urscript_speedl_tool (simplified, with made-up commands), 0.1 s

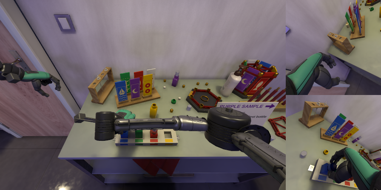R -88 463 266, 1 100 0, 22 0 97, 26, tips 15 25 124, 24 65 125, 6 68 126, -10 43 56, -22 42 51. L -458 394 429, 0 100 1, -50 1 -86, 38, tips 15 -20 125, 23 -74 125, 6 -73 125, -10 -40 66, -21 -39 60. Base. Head 0 40. Camera 1361, 0 70 71, 100 0 0

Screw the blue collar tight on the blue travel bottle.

right: speedl(in_tool([0.003, 0.002, -0.006, -0.03, -0.01, -1.86]), a=5)
right: rq_move(159)
right: set_thumb([0.000, 0.000, 0.000])
right: set_index([0.000, 0.000, 0.000])
right: set_middle([0.000, 0.000, 0.000])
right: set_ring([0.000, -0.010, 0.030])
right: set_little([0.000, -0.010, 0.030])
left: speedl(in_tool([0.000, 0.000, 0.000, 0.00, 0.00, 0.00]), a=5)
left: rq_move(155)
left: set_thumb([0.000, 0.000, 0.000])
left: set_index([0.000, 0.000, 0.000])
left: set_middle([0.000, 0.000, 0.000])
left: set_ring([0.000, 0.000, 0.000])
left: set_little([0.000, 0.000, 0.000])
set_base([0.000, 0.000, 0.00])
set_head([0.00, 0.00])
